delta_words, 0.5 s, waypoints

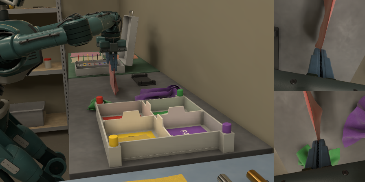R -109 260 1408, 0 100 2, 98 0 19, 2. L -146 259 1597, -1 100 0, -98 -1 -19, 2. Base. Camera 401, -1 25 97, 100 4 0

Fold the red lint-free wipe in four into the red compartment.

R right 0 tipaway 0 open 1 L right 0 close 2 B500496500
